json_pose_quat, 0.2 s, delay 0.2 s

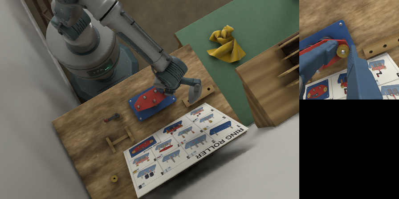R 501 204 93, 5 5 -100, 67 74 7, 27. Camera 633 26 1033, -15 9 -98, 52 85 0
{"arm": {"position": [0.501, 0.204, 0.093], "rotation": [0.013, 0.361, 0.932, 0.032], "gripper": 0.027}}

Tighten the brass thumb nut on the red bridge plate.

{"arm": {"position": [0.506, 0.194, 0.092], "rotation": [0.035, 0.738, 0.674, 0.027], "gripper": 0.016}}
